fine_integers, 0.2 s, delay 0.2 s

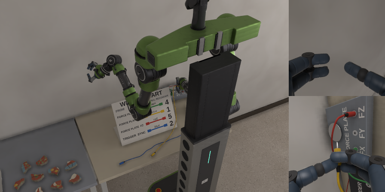R 497 -238 147, 71 -8 -70, -69 13 -71, 0, tips 0 -7 128, 12 -1 127, -12 12 132. L 622 388 432, 83 43 -35, -55 55 -63, 22, tips 0 20 129, 12 -19 131, -12 -19 130. Base. Camera -890 757 1487, 68 -35 -65, -48 -88 -3
49743,-23750,14657,-16153,19047,-7636,0,0,-721,12836,1151,-112,12682,-1152,1185,13172,62204,38794,43213,-11047,15873,-1785,2249,0,2017,12942,1151,-1948,13059,-1151,-1935,13029,0,0,0

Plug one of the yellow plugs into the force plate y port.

52598,-23609,13475,-15673,19108,-2996,0,0,779,11936,1151,-815,12188,-1151,-1012,11573,62206,38785,43213,-11053,15876,-1789,2234,0,2099,12959,1151,-1947,13071,-1151,-2007,13022,11,-2,-1
